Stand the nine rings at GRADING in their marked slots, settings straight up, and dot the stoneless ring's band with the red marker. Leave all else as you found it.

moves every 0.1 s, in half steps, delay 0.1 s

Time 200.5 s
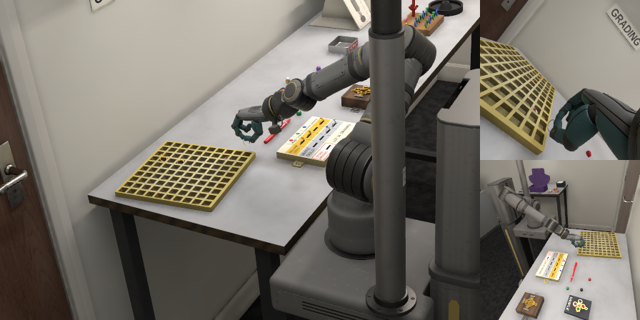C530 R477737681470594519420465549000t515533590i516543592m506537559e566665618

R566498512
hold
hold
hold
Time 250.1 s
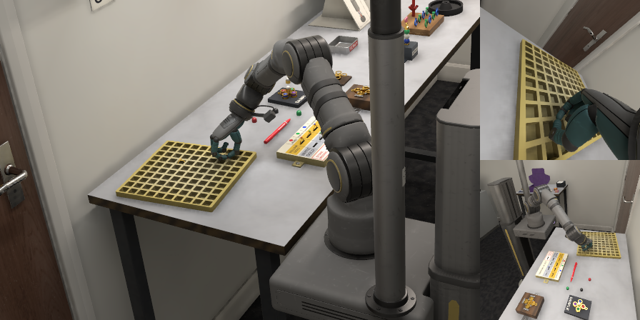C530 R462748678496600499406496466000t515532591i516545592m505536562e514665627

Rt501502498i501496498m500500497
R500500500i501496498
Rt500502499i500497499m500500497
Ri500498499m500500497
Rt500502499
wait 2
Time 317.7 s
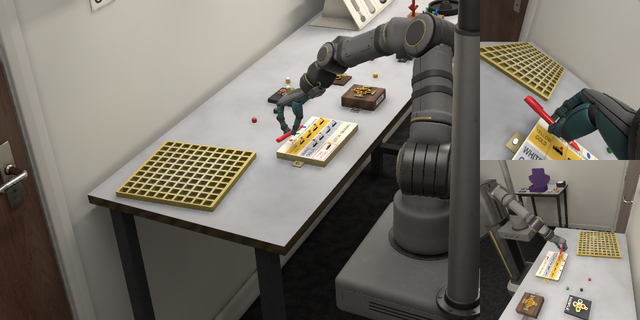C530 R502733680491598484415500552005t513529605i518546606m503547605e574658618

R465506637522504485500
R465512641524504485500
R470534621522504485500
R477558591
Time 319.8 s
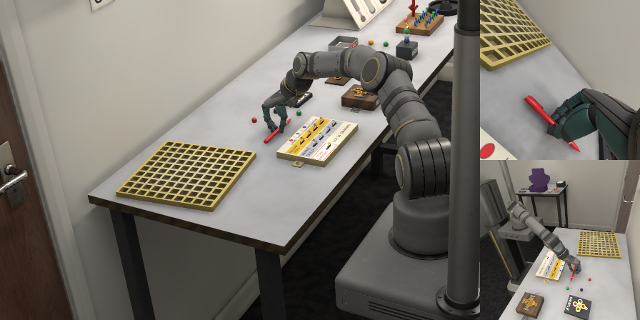C530 R495747711502600502416500555010t513526605i518548606m503549606e554681632

Rt500496499
Rt500499500i500505499m500504500
hold
R500490500
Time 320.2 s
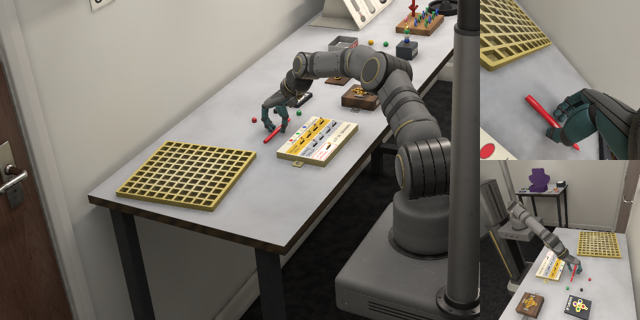C530 R495748711502600502416500555021t513522604i518556605m503555605e554681632

R500474500
R500446498
R501414494
R503392477
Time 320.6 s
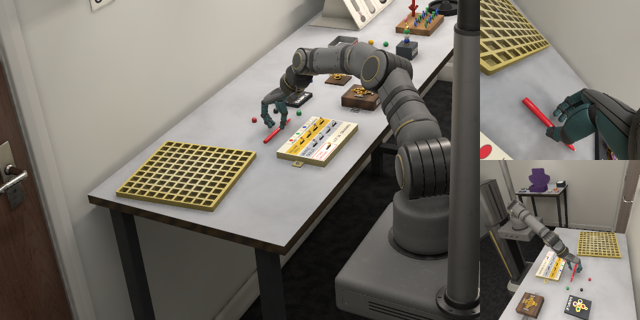C530 R495743711502600502416500555020t513523605i518555605m503556605e554680632

R508380451500500502500
R513386422e549390442
R516398401
R518418397
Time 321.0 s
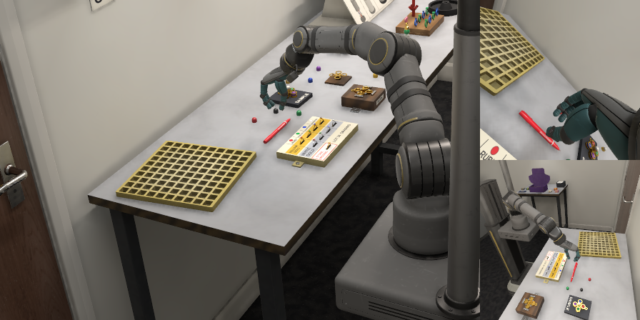C530 R496726704501600502416499555020t513523605i518555605m503556605e558668627

R517436407
R512456430
R507474457
hold
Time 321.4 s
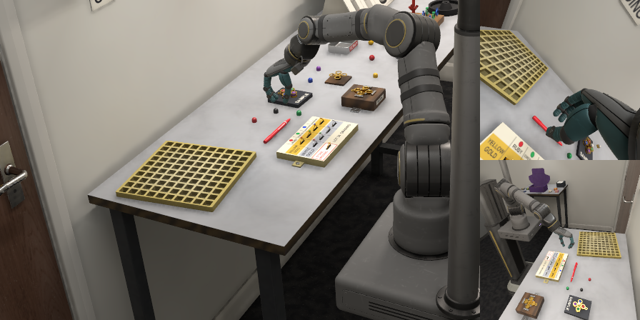C530 R499717691501600503416499555020t513523605i518555605m503556605e565654616

hold
hold
R500500500
hold
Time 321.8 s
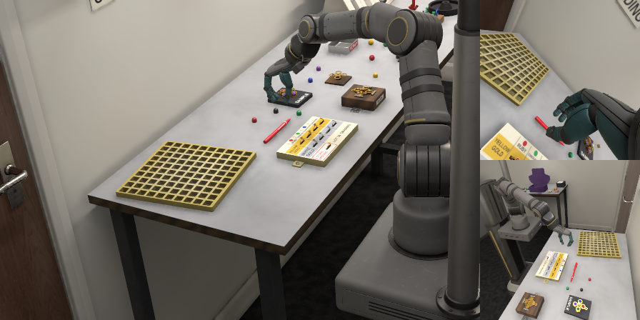C530 R499716689501600502416500555020t513523605i518555605m503556605e565652614

hold
hold
hold
hold
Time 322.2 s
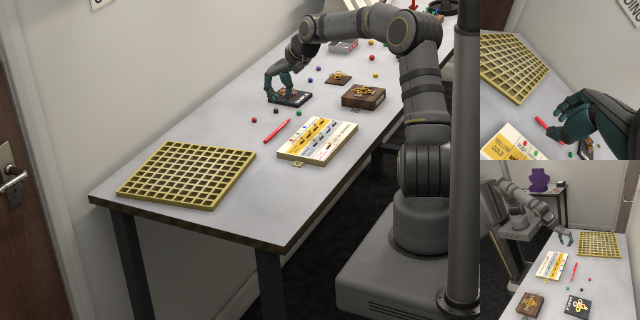C530 R499716690501600502416500555020t513523605i518555605m503556605e565652614

hold
hold
hold
hold
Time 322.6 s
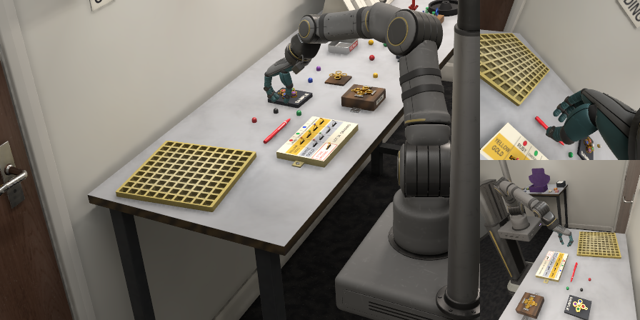C530 R499716690501600502416500555020t513523605i518555605m503556605e565652614

done
